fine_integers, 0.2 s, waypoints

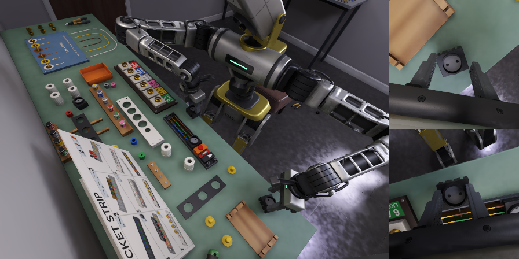R 226 -94 84, -20 5 -98, 23 97 0, 38. L 349 355 62, 8 -19 -98, -92 -38 0, 54. Base. Camera 720 251 696, -51 -34 -79, -64 76 9
22632,-9433,8430,-3394,-29188,-411,3787,34865,35516,6168,25053,-16730,2648,5384,0,0,0

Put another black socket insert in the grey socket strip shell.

25642,-7730,12159,-10630,-27474,-1110,3147,34884,35510,6277,25175,-16728,2462,5384,7,2,9
